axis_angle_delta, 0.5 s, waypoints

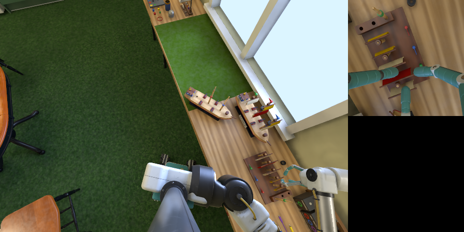R 144 -591 283, 0 1 -100, 37 93 1, 29, tips 0 -21 199, 18 11 200, -18 10 200. Base. Camera 26 0 1194, 35 8 -93, 21 -98 -1

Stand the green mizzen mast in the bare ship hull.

position: -10.8 -8.6 -5.3; rotation: -0.77 0.64 -0.05 0.4; gripper: 2.9; thumb: 0.0 0.0 0.0; index: 0.0 0.0 0.0; middle: 0.0 0.0 0.0
